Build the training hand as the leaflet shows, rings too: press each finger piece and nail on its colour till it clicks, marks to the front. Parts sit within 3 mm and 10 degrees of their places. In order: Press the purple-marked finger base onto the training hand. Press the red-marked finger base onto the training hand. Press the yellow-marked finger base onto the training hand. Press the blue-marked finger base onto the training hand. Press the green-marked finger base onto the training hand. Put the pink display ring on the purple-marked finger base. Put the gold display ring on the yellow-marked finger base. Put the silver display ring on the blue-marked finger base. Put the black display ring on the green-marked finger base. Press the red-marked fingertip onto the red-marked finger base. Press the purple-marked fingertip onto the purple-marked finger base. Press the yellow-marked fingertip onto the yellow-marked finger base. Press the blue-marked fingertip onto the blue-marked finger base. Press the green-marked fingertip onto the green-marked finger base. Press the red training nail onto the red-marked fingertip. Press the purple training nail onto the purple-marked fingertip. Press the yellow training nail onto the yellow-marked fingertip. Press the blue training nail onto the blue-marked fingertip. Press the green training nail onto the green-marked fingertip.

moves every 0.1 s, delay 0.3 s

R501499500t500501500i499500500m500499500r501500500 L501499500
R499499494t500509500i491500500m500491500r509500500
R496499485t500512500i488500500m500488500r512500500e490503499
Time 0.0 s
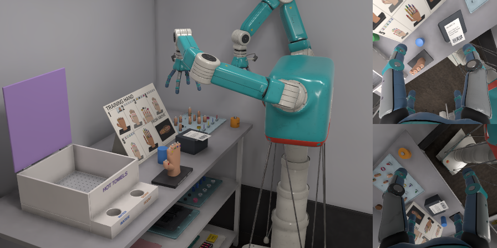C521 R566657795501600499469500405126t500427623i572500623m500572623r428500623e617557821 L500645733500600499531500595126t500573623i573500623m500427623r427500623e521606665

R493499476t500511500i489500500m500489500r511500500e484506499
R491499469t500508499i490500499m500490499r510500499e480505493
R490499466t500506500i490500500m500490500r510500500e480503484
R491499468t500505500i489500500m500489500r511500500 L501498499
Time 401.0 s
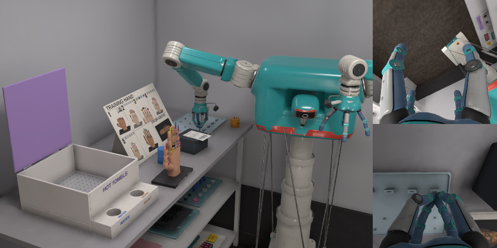C521 R521717808500600500405500469001t500493623i507500623m500507623r492500622e490615762 L634645610501600500404500528126t500573623i573500623m500427623r427500623e702607633

R462463494500499501500
R461464493500499502500
R461465491501500502500
R463465485501500502500
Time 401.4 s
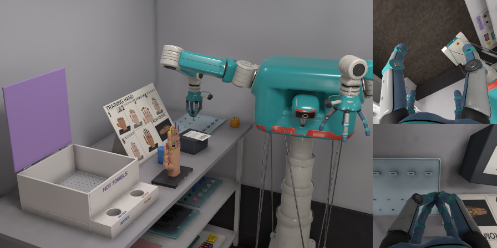C521 R511700806498600501405499469001t500493623i507500623m500507623r492500622e488615744 L634645610501600500404500528126t500573623i573500623m500427623r427500623e702607633

R467466478500499502500
R473468469500499502500
R480472461501500502500
R488476455501500502500e519503454
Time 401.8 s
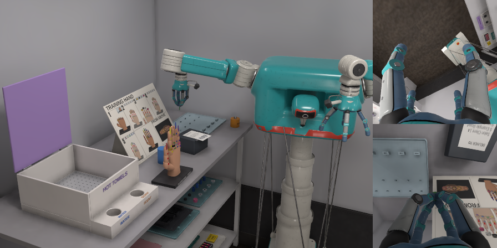C521 R496686803496600503405497468001t500493623i507500623m500507623r492500622e490615729 L634645610501600500404500528126t500573623i573500623m500427623r427500623e702607633

R494480452500499502500
R500484450500499502500
R504487449501499502500t500507496i490500495r509500496
R505488448501500502500
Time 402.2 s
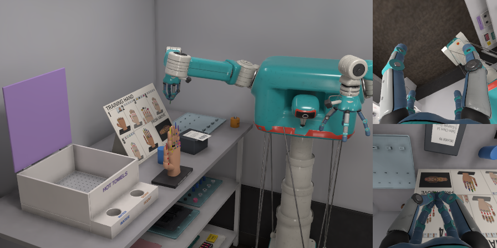C521 R484672785493600504406495467001t500493623i507500623m500507623r492500622e496615711 L634645610501600500404500528126t500573623i573500623m500427623r427500623e702607633

R505488448500500502500
R505488448500499502500
R506488448
R506489448501500501500
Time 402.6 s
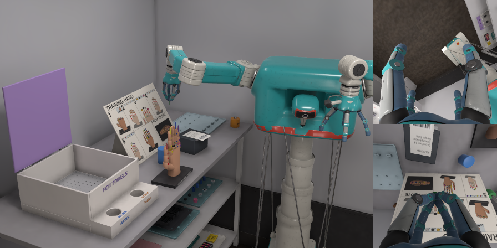C521 R485666762490599506406492466001t500493623i508500623m500507623r492500623e512617690 L634645610501600500404500528126t500573623i573500623m500427623r427500623e702607633

R505489449501500502500
R505489449
R506488449500499501500
R506488448500499501500
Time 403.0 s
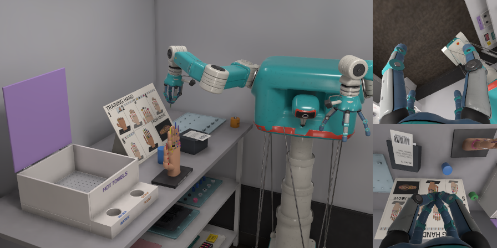C521 R487662739487599507407490466001t500493623i508500623m500507623r492500623e533620675 L634645610501600500404500528126t500573623i573500623m500427623r427500623e702606633

R505489449500499502500e539501494
R505490451e534502496
R505491453500500501500e522519497
R504500462e509535498
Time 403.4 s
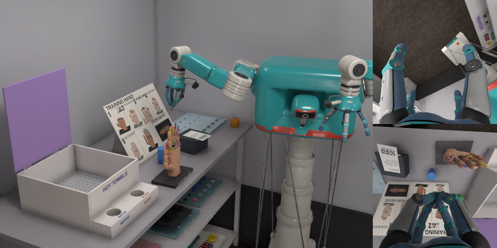C521 R490657715484598508407488465001t500493623i508500623m500507623r492500623e553625668 L634645610501600500404500528126t500573623i573500623m500427623r427500623e702607633

R502512473500500500500e502541500
R501516485e498534502
R501514495e499523502
R501508500e501512501
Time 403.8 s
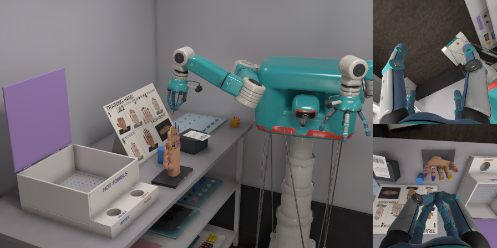C521 R492655695482598509408486464001t500493623i508500623m500507623r492500623e563632667 L634645610501600501404500528126t500573623i573500623m500427623r427500623e702607633

Re499505501
hold
hold
hold
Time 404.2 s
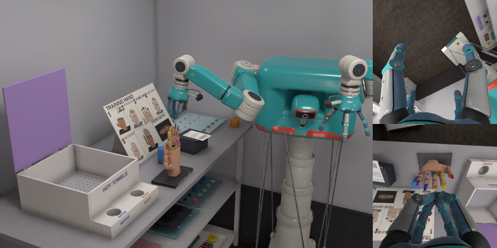C521 R492661691482598509408486464001t500493623i508500623m500507623r492500623e563643668 L634645610501600501404500528126t500573623i573500623m500427623r427500623e702607633

Rm500491495r509499494
hold
hold
R500499501
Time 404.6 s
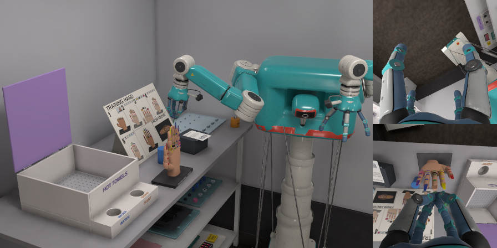C521 R492661691482598508408486464001t500493623i508500623m500507623r492500623e562643668 L634645610501600501404500528126t500573623i573500623m500427623r427500623e702606633

R500500501500503499500e501495499
R500501501499505498500e500492499
R500501501498506498500e500491499
R499501502498506498500
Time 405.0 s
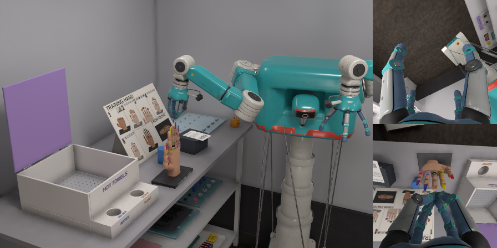C521 R492661691482598508408486464000t500493623i508500623m500507623r492500622e562643668 L634645610501600501404500528126t500573623i573500623m500427623r427500623e702606633

R500501502499506498500e500491499
R500501501499505498500
R500502501
R500503501
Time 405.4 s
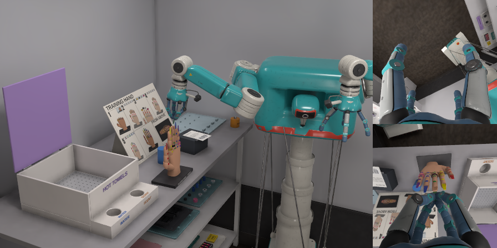C521 R492662691486599508405489472000t500493623i508500623m500507623r492500622e562640668 L634645610501600501404500528126t500573623i573500623m500427623r427500623e702607633

R500503501
R500503501
R500503501
R499503502500501500500e501499500
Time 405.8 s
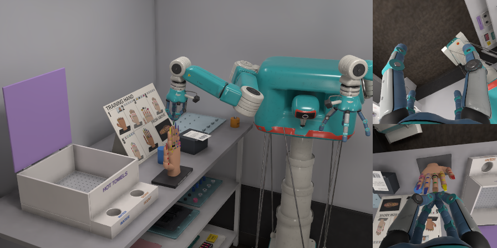C521 R491664691488599507403490477000t500493623i508500623m500507623r492500622e562639668 L634645610501600501404500528126t500573623i573500623m500427623r427500623e702607633

R498502503e500495500
R497501503e498493500
R497501502e499493500
R498501502e499494500
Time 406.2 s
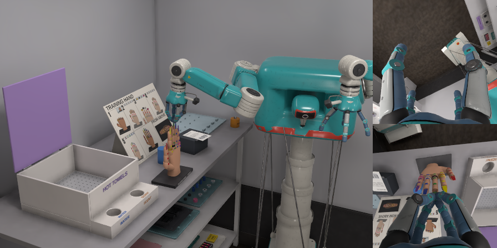C521 R491666691488599507403490477000t500493623i508500623m500507623r492500622e562639668 L634645610501600501404500528126t500573623i573500623m500427623r427500623e702607633

Re500497500
R500501501
R500501501
R500502501
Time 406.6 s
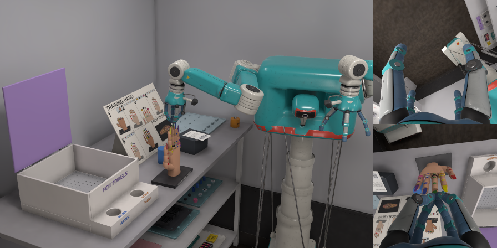C521 R490667692488599507403490477000t500494623i508500623m500507623r492500622e562636667 L634645610501600501404500528126t500573623i573500623m500427623r427500623e702606633

R500501501t500507496i489499494m501492496r509499496
R500501501
R499500502499500498500e496494500
R499500502498500496500e493488500
